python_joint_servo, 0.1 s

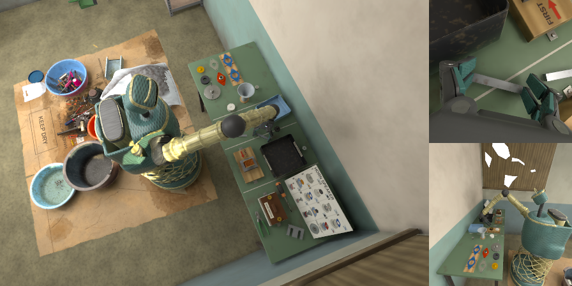R joints 133 11 16 95 141 72 163, 720 -258 19, -34 -36 -87, -73 68 1, 97. Torso joints 487. Base. Camera 267 -707 1648, 7 30 -95, 95 -32 -3
arm.servo_j([2.325, 0.189, 0.283, 1.661, 2.456, 1.252, 2.853])
arm.gripper.move(0.097)
torso.move(0.487)
base.move(0.000, 0.000, 0.000)

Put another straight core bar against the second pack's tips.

arm.servo_j([2.332, 0.191, 0.284, 1.663, 2.460, 1.260, 2.850])
arm.gripper.move(0.083)
